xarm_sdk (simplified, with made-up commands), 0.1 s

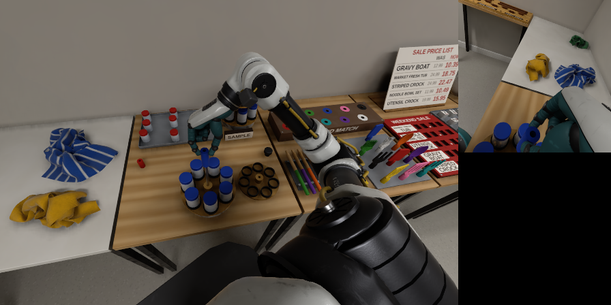R 363 -194 251, -24 21 -95, 57 82 3, 8, tips 15 30 124, 16 63 125, 7 44 66, -10 41 59, -21 41 53. Base. Head -37 48. Camera 82 -51 630, 49 -39 -78, -59 -80 3
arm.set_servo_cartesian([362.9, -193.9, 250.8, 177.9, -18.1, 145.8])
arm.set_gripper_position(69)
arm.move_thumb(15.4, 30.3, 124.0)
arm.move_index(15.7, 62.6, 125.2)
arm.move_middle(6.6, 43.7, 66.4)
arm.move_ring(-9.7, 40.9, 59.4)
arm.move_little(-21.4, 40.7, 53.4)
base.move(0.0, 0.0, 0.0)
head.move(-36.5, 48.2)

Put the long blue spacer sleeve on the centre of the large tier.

arm.set_servo_cartesian([362.3, -193.5, 197.8, 177.9, -18.1, 145.8])
arm.set_gripper_position(0)
arm.move_thumb(16.1, 36.0, 122.7)
arm.move_index(15.8, 58.1, 123.9)
arm.move_middle(6.6, 43.7, 66.3)
arm.move_ring(-9.8, 41.0, 59.3)
arm.move_little(-21.1, 40.7, 53.2)
base.move(-0.1, -0.2, 0.0)
